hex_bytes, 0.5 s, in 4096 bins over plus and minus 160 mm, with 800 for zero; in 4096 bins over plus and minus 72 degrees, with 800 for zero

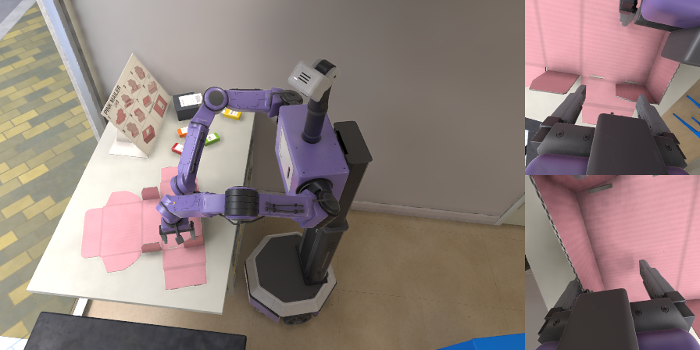R -225 1358 836, 6 100 1, -98 6 -18, 94. L -255 1310 701, 2 100 0, 98 -2 18, 92. Base. Camera 1394, 4 79 61, 100 -5 0

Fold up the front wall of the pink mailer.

7F28509878008008000008027F078980080080005D800800800
